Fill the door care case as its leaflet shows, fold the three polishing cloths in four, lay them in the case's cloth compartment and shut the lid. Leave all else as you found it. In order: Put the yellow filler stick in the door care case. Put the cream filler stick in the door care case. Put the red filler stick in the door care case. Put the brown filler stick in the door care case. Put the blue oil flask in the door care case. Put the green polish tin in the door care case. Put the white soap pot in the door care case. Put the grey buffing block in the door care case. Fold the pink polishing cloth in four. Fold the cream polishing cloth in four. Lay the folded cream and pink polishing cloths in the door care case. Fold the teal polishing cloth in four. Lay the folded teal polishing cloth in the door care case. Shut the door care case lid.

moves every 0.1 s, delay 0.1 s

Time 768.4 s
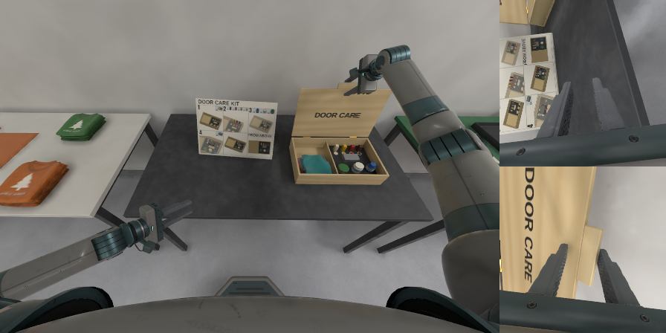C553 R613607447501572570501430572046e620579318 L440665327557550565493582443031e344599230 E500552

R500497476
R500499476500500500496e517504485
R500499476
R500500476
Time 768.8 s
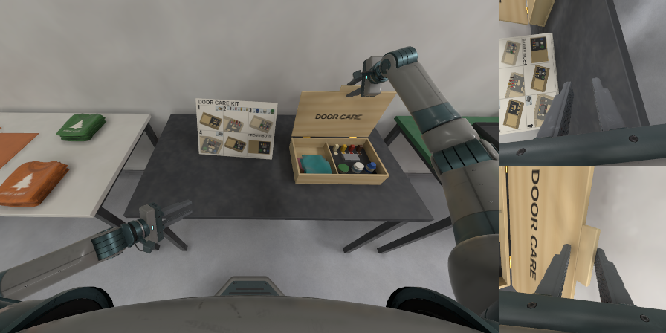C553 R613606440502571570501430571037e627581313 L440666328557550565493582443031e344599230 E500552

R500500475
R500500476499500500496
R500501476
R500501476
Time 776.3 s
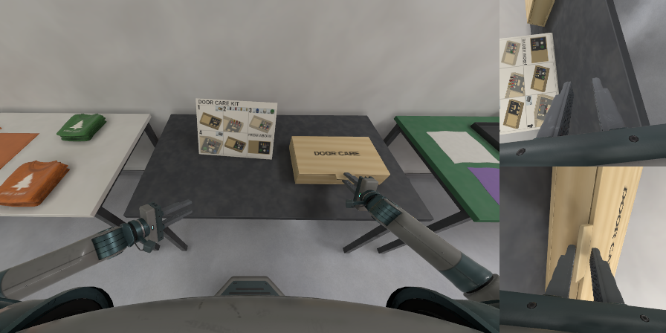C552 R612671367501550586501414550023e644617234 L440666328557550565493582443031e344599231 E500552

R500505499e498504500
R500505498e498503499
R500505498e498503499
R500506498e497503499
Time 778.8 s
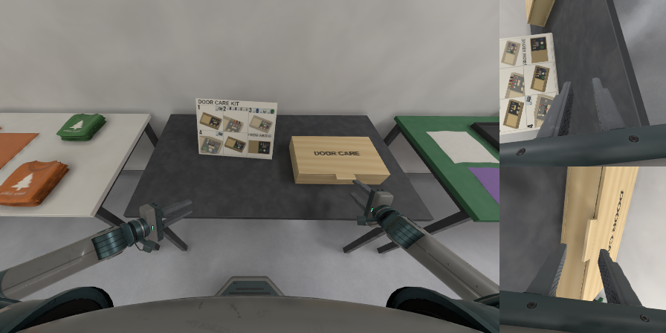C552 R612664347501551586501414551050e646611214 L440665328557550565493582443031e344599231 E500552

R500494482e495498480
hold
hold
hold
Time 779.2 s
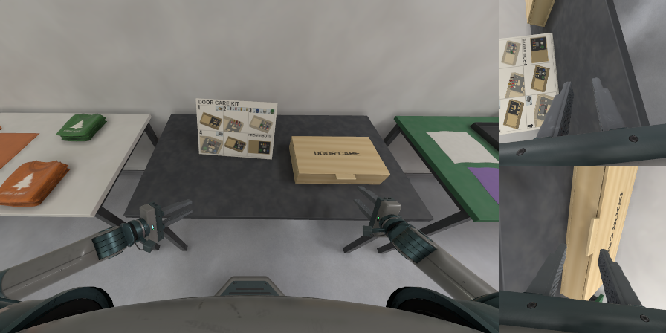C552 R612661340501551586501414551050e645609206 L440665328557550565493582443031e344599232 E500552

hold
hold
hold
hold
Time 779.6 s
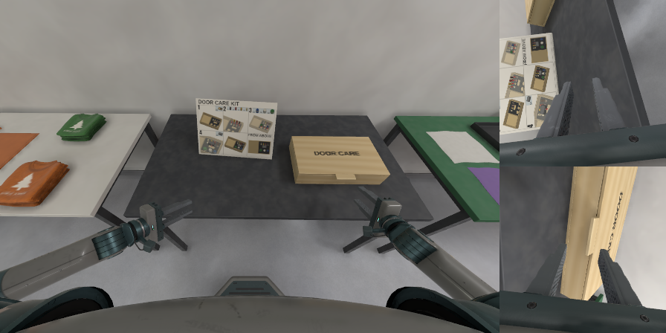C552 R612661339501551586501414551050e645609206 L440666328557550565493582443031e344599231 E500552

hold
hold
hold
hold
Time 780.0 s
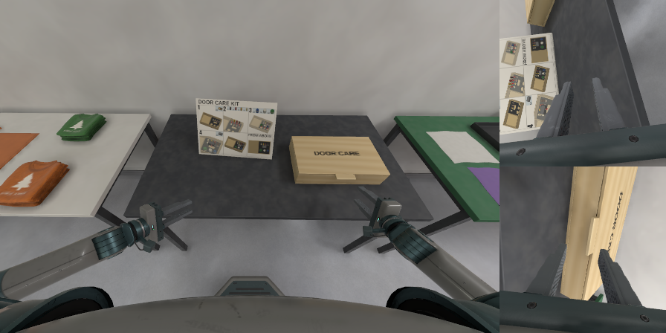C552 R612661339501551586501414551050e645609206 L440666328557550565493582443031e344599231 E500552

done
